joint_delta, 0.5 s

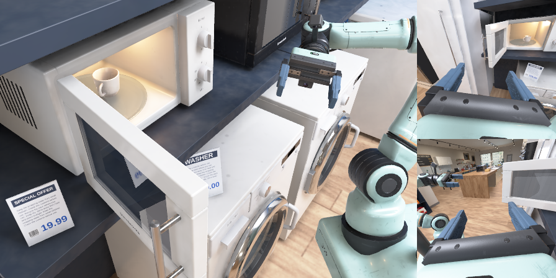R joints 3 -36 -23 121 54 88 76, 191 -204 1292, 41 91 -10, 91 -40 9, 94. L joints 9 -63 -11 135 46 49 90, 186 226 1295, 89 -43 -13, -45 -85 -27, 94. Torso joints 337. Camera 480 364 1692, -12 -75 -65, -99 15 1

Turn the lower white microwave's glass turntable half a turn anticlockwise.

R564536596533574259523462 L500500500499500500500500
